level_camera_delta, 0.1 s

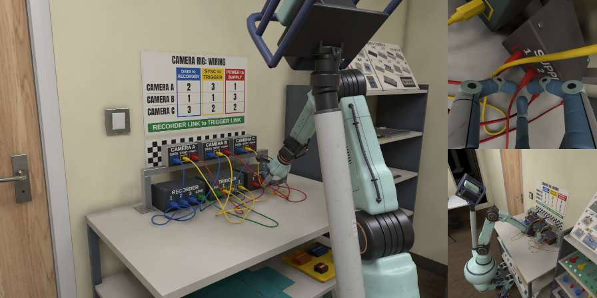R 179 406 1336, -34 76 55, 56 -31 77, 18, tips 0 -17 133, 14 8 132, -15 9 132. Base. Camera 1296, 0 20 98, 100 0 0

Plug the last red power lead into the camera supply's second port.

R503487496500500500503t500499500i501500500m499501500
